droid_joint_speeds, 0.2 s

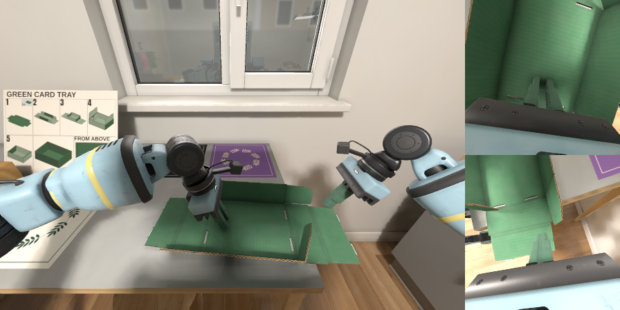R joints 93 43 -35 90 88 -100 -48, 580 -256 825, 5 49 -87, 100 -9 0, 0. L joints 121 25 -82 92 94 -77 -27, 548 23 797, -1 -35 -94, -100 6 -1, 14. Torso joints 252. Base. Head 0 31. Camera 248 0 1175, 85 0 -52, 0 -100 0

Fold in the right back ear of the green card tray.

[0.23, -0.23, -0.10, -0.59, -0.15, -0.03, -0.32, 1.00, 0.00, 0.00, 0.00, 0.00, 0.00, 0.00, 0.00, 0.88, 0.000, 0.000, 0.000, 0.00, 0.00, 0.00]
